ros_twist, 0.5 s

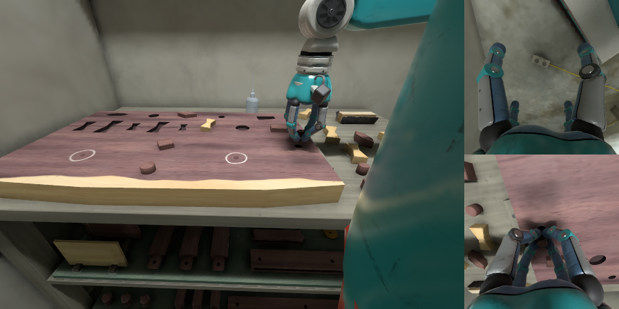R 248 -464 868, 0 -1 -100, 96 -28 0, 9, tips 0 -10 122, 11 0 123, 0 12 123, -12 0 122. L 45 375 378, 0 0 -100, 0 -100 0, 126, tips 0 73 123, 73 0 123, 0 -73 123, -73 0 123. Base. Head -52 30. Camera 132 -71 1040, 53 -68 -50, -79 -61 0

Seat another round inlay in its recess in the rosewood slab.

right_twist: {linear: {x: 0.000, y: 0.000, z: 0.025}, angular: {x: 0.00, y: 0.00, z: 0.00}}
right_gripper: {position: 0.000}
right_thumb: {thumb_x: 0.000, thumb_y: 0.000, thumb_z: 0.000}
right_index: {index_x: -0.001, index_y: 0.000, index_z: -0.002}
right_middle: {middle_x: 0.000, middle_y: 0.000, middle_z: 0.000}
right_ring: {ring_x: -0.002, ring_y: 0.000, ring_z: 0.001}
left_twist: {linear: {x: 0.000, y: 0.000, z: 0.000}, angular: {x: 0.00, y: 0.00, z: 0.00}}
left_gripper: {position: 0.126}
left_thumb: {thumb_x: 0.000, thumb_y: 0.000, thumb_z: 0.000}
left_index: {index_x: 0.000, index_y: 0.000, index_z: 0.000}
left_middle: {middle_x: 0.000, middle_y: 0.000, middle_z: 0.000}
left_ring: {ring_x: 0.000, ring_y: 0.000, ring_z: 0.000}
cmd_vel: {linear: {x: 0.000, y: 0.000}, angular: {z: 0.000}}
head: {pan: 0.00, tilt: 0.00}
